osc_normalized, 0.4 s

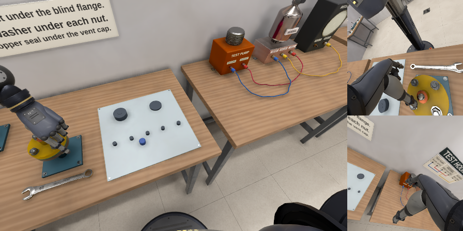R 479 -293 509, 0 0 -100, 100 0 0, 96, tips 15 -12 123, 21 106 124, 4 106 125, -13 107 122, -28 104 102. L 440 322 141, 10 10 -99, 70 70 14, 71, tips 15 12 123, 15 -105 124, 6 -43 74, -10 -40 66, -21 -39 60. Camera 124 -13 604, 60 -10 -79, -17 -99 0

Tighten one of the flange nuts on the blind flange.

[0.000, 0.000, 0.000, 0.000, 0.000, 0.000, -1.00, 0.000, 0.000, 0.000, 0.000, 0.000, 0.000, 0.000, 0.000, 0.000, 0.000, 0.000, 0.000, 0.000, 0.000, 0.000, 0.120, 0.052, 0.024, -0.037, 0.039, 0.248, -0.02, 0.000, -0.101, 0.000, 0.000, 0.103, -0.007, 0.000, 0.000, 0.000, 0.000, 0.000, 0.000, 0.000, 0.000, 0.000]
